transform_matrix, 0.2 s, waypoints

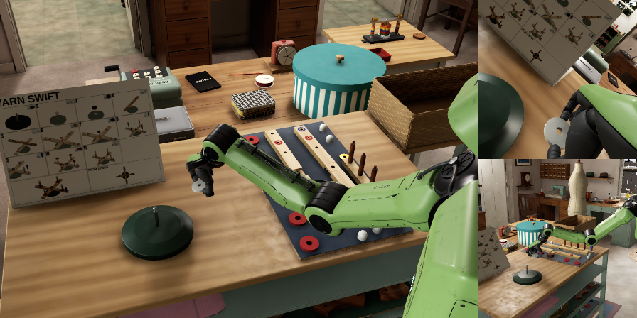R 661 -379 86, -5 3 -100, 81 -59 -6, 23, tips 17 20 106, 17 73 107, 6 45 63, -10 43 56. Base. Camera 173 507 947, 32 -73 -60, -92 -40 1
matrix: 0.591 0.805 -0.055 0.661 0.807 -0.590 0.030 -0.379 -0.008 -0.062 -0.998 0.086; gripper: 0.023; thumb: 0.017 0.020 0.106; index: 0.017 0.073 0.107; middle: 0.006 0.045 0.063; ring: -0.010 0.043 0.056
base: 0.000 0.000 0.000

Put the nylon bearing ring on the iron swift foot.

matrix: 0.526 0.851 -0.017 0.685 0.850 -0.524 0.062 -0.336 0.044 -0.047 -0.998 0.096; gripper: 0.009; thumb: 0.017 0.028 0.104; index: 0.018 0.065 0.105
